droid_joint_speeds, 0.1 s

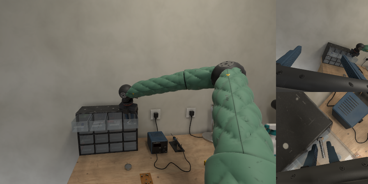R joints -12 117 3 101 -86 72 94, 673 -739 17, 14 -30 -94, -97 -24 -6, 26. L joints 56 21 -20 128 -128 72 24, 697 20 262, 65 -76 -7, -75 -65 11, 110. Torso joints 625. Camera 108 -88 361, 60 -78 -18, -79 -61 0

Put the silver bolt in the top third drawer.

[0.00, 0.00, 0.00, 0.00, 0.01, 0.01, 0.00, 1.00, 0.00, 0.00, 0.00, 0.00, 0.00, 0.00, 0.00, 0.00, 0.000]
